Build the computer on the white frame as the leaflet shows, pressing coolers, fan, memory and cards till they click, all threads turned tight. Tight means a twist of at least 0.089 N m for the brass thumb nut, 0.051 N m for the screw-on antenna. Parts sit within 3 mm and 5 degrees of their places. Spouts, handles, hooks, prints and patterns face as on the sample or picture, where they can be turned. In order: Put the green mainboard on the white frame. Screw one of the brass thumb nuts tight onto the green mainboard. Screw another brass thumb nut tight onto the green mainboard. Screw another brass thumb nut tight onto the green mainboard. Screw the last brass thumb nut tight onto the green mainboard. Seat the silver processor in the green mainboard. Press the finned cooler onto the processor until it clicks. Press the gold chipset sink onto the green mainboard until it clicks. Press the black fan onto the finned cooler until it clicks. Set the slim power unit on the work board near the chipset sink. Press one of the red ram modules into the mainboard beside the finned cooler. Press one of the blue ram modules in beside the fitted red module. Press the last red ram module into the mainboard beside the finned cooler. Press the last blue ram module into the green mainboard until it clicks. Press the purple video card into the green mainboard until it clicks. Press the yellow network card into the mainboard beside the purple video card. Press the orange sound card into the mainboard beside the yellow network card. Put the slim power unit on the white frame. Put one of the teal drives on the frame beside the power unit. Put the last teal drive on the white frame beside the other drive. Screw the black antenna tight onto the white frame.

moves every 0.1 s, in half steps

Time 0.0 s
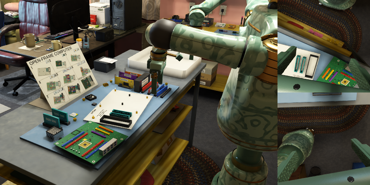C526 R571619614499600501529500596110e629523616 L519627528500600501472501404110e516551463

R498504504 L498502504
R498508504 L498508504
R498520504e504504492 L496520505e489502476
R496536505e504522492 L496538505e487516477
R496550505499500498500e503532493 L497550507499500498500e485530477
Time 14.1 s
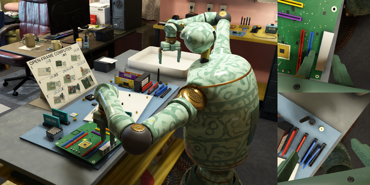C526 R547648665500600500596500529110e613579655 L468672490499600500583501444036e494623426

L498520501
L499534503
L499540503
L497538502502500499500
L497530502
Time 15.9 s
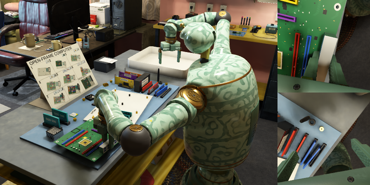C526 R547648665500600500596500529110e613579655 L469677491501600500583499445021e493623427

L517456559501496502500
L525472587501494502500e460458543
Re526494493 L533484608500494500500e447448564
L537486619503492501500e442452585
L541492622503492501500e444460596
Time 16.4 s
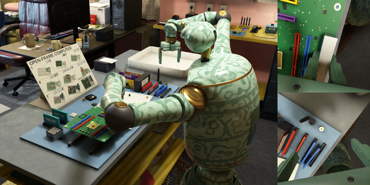C526 R547648665500600500596500529110e613578655 L475669511501600499586499449021e479612444

L540494624503492501500e449464606
L540494624503492501500
L540496624503490501500
L540500624503490501500
L540502624504492500500
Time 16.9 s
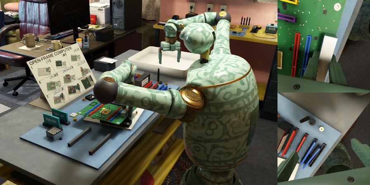C526 R547648666500600500596500529110e613579655 L488668546501600498591499458021e467607479

L541504626504492500500
L541506626503492501500
L541510626503492501500
L540512624503492501500
L537518615503492501500
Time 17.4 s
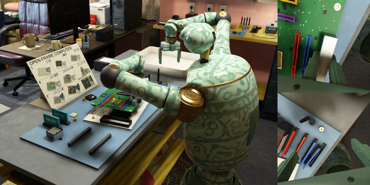C526 R547648666500600500596500529110e613579655 L499670578502600498593498464021e470609513

L531520600504492503500
L520526573504494503500
L510526547
L502522524
L499516510
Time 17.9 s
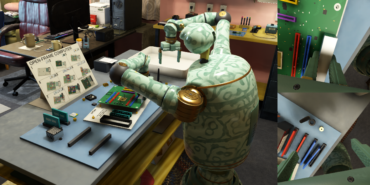C526 R547648666500600500596500529110e613579655 L505675594502600499595498468021e477613529

hold
L497502502
hold
hold
L496502500503500505500
L496504497
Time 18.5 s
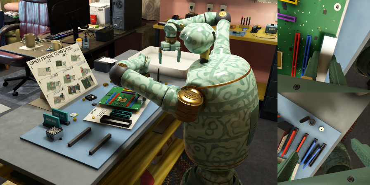C526 R547648666500600500596500529110e613579655 L505677594500600500595500468021e476614528

hold
L498500501501500502500
L497500504
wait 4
L499500503
hold
L499502503498500501500
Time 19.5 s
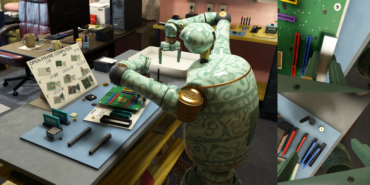C526 R547648666500600500596500529110e613579655 L505677594499600501595501468021e476614528

L497508502
L497512502501500502500
L497512504
L499512503
L498510501
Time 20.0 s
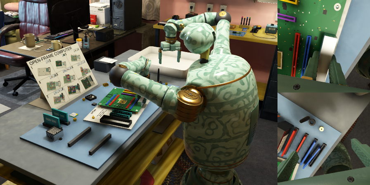C526 R547648666500600500596500529110e613579655 L505680594500600500595501468021e476615529

L497508502
hold
hold
hold
L498504501500500500511
hold
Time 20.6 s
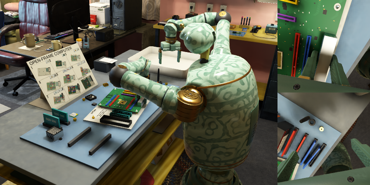C526 R547648666500600500596500529110e613579655 L505681594500600501595500468032e476616529

hold
hold
hold
hold
L497468504
L495438503
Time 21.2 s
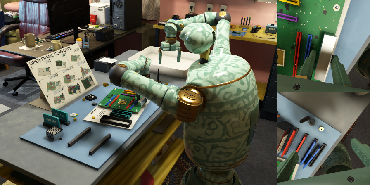C526 R547648666500600500596500529110e613579655 L504676594499600501595501468032e476614528

L486436496498498501500
L474456490497496499500
L447472479499494498500
L421482469500490500500
L400488457500488500500
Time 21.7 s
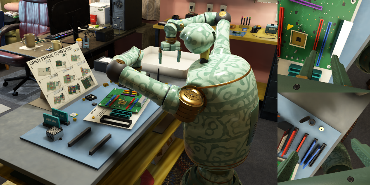C526 R547648666500600500596500529110e613579655 L492666588499600500597501474032e474607521

L390492451500488500500
L386496452499486498500
L385502450497486499500
L385504450498486501500
L385506450500486500500
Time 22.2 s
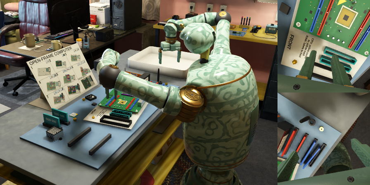C526 R547648666500600500596500529110e613579655 L462665574500600500599500486032e468607506

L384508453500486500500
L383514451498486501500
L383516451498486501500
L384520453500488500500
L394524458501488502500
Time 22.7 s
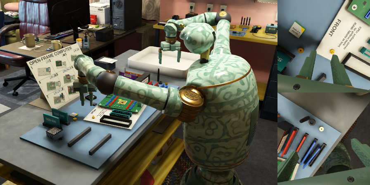C526 R547648665500600500596500529110e613579655 L433668560501600500600499498032e466610500

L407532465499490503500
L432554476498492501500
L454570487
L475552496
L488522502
